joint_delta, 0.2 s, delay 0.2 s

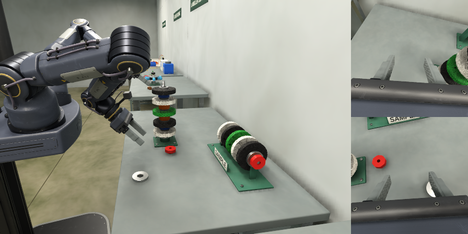R joints 28 68 38 142 36 -91 138, 391 -180 129, 66 -22 -72, -32 -95 -1, 76. L joints 51 46 68 130 51 -56 93, 506 199 266, 76 -1 -65, -1 -100 0, 59. Torso joints 567. Base. Camera 247 -937 467, 33 89 -32, 94 -35 0

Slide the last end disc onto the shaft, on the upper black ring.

R603548376476362516553500 L500500500500500499500499 B500500500
